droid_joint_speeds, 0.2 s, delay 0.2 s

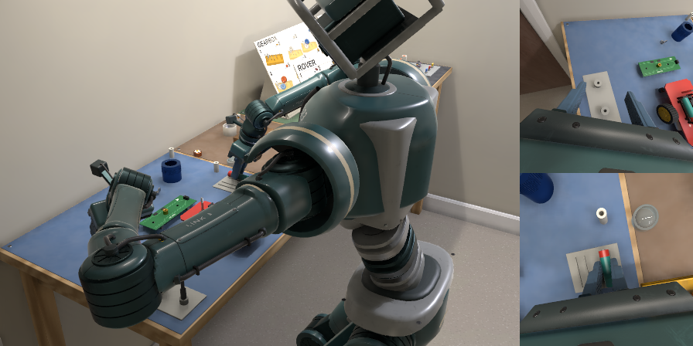R joints 83 57 -104 110 -120 62 62, 486 -256 23, 35 0 -94, 1 -100 0, 17. L joints 78 79 -87 131 -122 49 37, 452 249 134, 61 -27 -75, -42 -91 -1, 70. Torso joints 364. Base. Camera -287 881 745, 46 -75 -47, -85 -52 0

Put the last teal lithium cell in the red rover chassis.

[0.32, -0.07, -0.09, 0.06, 0.37, 0.18, -0.70, 0.92, 0.00, 0.00, 0.00, 0.00, 0.00, 0.00, 0.00, 0.36, 0.000, 0.000, 0.000, 0.00]
